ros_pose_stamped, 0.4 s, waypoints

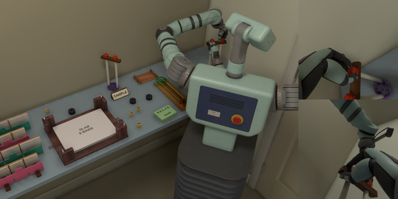R 563 212 198, 82 57 0, 0 0 100, 2, tips 13 29 104, 13 48 106, 6 38 52. L 600 151 221, 0 1 -100, -93 37 1, 16, tips 15 -25 104, 19 -54 105, 5 -52 105. Base. Camera -1104 -79 1221, 70 28 -66, 37 -93 0
right_pose: {position: {x: 0.5625, y: 0.2124, z: 0.1978}, orientation: {x: 0.329, y: 0.628, z: 0.625, w: 0.327}}
right_gripper: {position: 0.0016}
right_thumb: {thumb_x: 0.0125, thumb_y: 0.0286, thumb_z: 0.1042}
right_index: {index_x: 0.0133, index_y: 0.0476, index_z: 0.1059}
right_middle: {middle_x: 0.0057, middle_y: 0.0380, middle_z: 0.0523}
left_pose: {position: {x: 0.5998, y: 0.1513, z: 0.2209}, orientation: {x: -0.561, y: 0.828, z: 0.004, w: 0.001}}
left_gripper: {position: 0.0160}
left_thumb: {thumb_x: 0.0149, thumb_y: -0.0246, thumb_z: 0.1043}
left_index: {index_x: 0.0193, index_y: -0.0539, index_z: 0.1050}
left_middle: {middle_x: 0.0047, middle_y: -0.0524, middle_z: 0.1045}
base: {forward: 0.0000, left: 0.0000, turn_left: 0.000}

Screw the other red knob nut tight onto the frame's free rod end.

right_pose: {position: {x: 0.5622, y: 0.2123, z: 0.1972}, orientation: {x: 0.328, y: 0.628, z: 0.623, w: 0.332}}
right_gripper: {position: 0.0000}
right_thumb: {thumb_x: 0.0195, thumb_y: 0.0586, thumb_z: 0.0892}
right_index: {index_x: 0.0213, index_y: 0.0130, index_z: 0.0840}
right_middle: {middle_x: 0.0057, middle_y: 0.0381, middle_z: 0.0522}
left_pose: {position: {x: 0.6014, y: 0.1523, z: 0.2203}, orientation: {x: -0.153, y: 0.988, z: 0.000, w: -0.003}}
left_gripper: {position: 0.0011}
left_thumb: {thumb_x: 0.0115, thumb_y: -0.0377, thumb_z: 0.1003}
left_index: {index_x: 0.0189, index_y: -0.0497, index_z: 0.1032}
left_middle: {middle_x: 0.0048, middle_y: -0.0479, middle_z: 0.1025}
base: {forward: 0.0003, left: -0.0003, turn_left: -0.001}
